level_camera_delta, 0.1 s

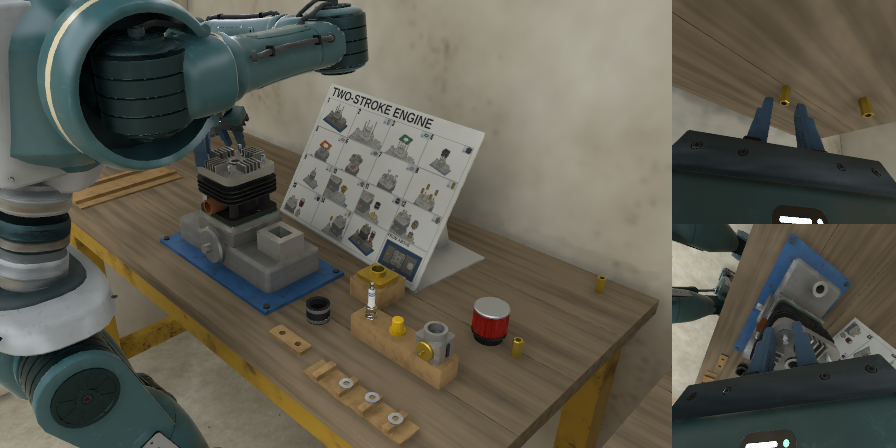R -241 411 1051, 0 100 2, 3 -2 100, 23. L -263 560 1524, 16 88 44, -94 1 34, 29. Base. Camera 619, 0 46 89, 100 0 0

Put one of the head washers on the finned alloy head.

R501491499500500500500
